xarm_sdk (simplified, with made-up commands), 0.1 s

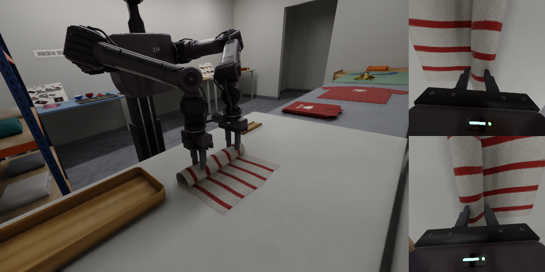R 539 -88 923, -1 0 -100, 100 1 -1, 34. L 539 91 923, 0 0 -100, -100 0 0, 34. Base. Camera 987 -417 1273, -71 58 -40, 66 75 -8
right.set_servo_cartesian([538.6, -88.5, 922.9, -179.7, -0.1, 90.4])
right.set_gripper_position(260)
left.set_servo_cartesian([538.7, 91.4, 923.1, 179.8, 0.0, -90.1])
left.set_gripper_position(260)
base.move(0.0, 0.0, 0.0)

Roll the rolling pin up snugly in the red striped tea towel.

right.set_servo_cartesian([562.9, -88.0, 924.5, -179.9, 0.0, 90.4])
right.set_gripper_position(259)
left.set_servo_cartesian([562.8, 91.7, 923.8, 180.0, 0.0, -90.1])
base.move(0.0, -0.1, 0.0)
